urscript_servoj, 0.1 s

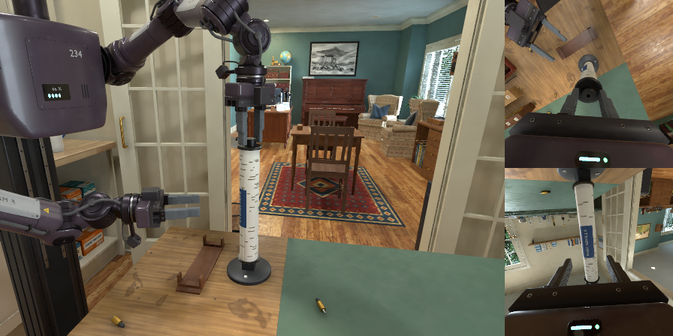R joints 51 38 -118 104 64 -18 47, 500 -11 197, 85 52 -1, -52 85 0, 65. L joints 118 -3 -130 53 -75 47 116, 613 57 353, 0 0 -100, 42 91 0, 38. Torso joints 861. Base. Camera 842 -543 473, -34 90 -29, 94 35 1
servoj([0.8986, 0.6654, -2.0577, 1.8110, 1.1138, -0.3214, 0.8267]) # right
rq_move(105) # right
servoj([2.0630, -0.0474, -2.2725, 0.9176, -1.3066, 0.8172, 2.0325]) # left
rq_move(167) # left
set_torso([0.861])
set_base([0.000, 0.000, 0.0000])

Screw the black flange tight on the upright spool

servoj([2.0600, -0.0448, -2.2606, 0.9145, -1.3200, 0.8090, 2.0737]) # left
set_base([0.000, 0.000, 0.0001])
